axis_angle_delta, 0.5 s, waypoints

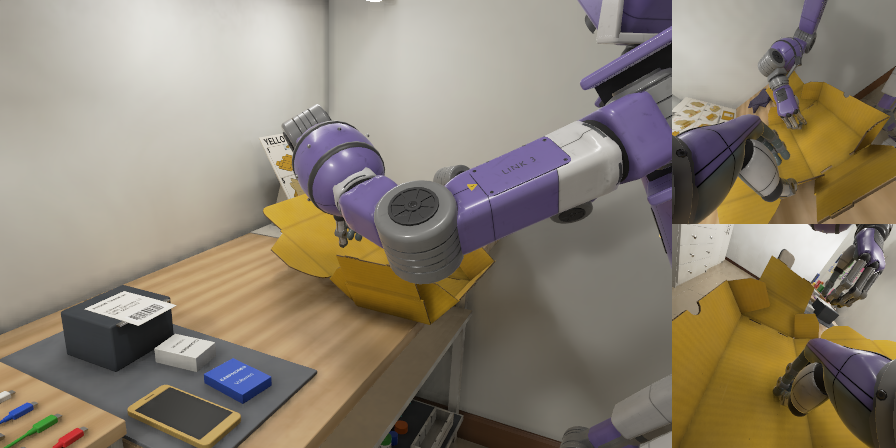R 453 -48 796, 3 6 -100, 37 93 7, 0, tips 11 44 121, 22 46 124, 4 53 124, -13 51 122. L 515 136 925, 0 0 -100, 2 100 0, 29, tips 15 -25 124, 21 -69 125, 4 -69 125, -12 -69 121. Base. Camera 84 930 1214, 48 -83 -28, -86 -50 0

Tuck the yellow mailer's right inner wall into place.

right position: -0.2 -0.2 -1.3; rotation: -0.68 0.73 0.04 1.1; gripper: 0.0; thumb: 0.0 0.0 -0.1; index: 0.0 0.2 0.1; middle: 0.0 0.1 0.1; ring: 0.0 0.1 0.0
left position: 0.4 -0.5 -3.6; rotation: -0.77 -0.64 0.05 0.2; gripper: 2.9; thumb: 0.0 0.0 0.0; index: 0.0 0.0 0.0; middle: 0.0 0.0 0.0; ring: 0.0 0.0 0.0
base: 0.0 0.0 0.0
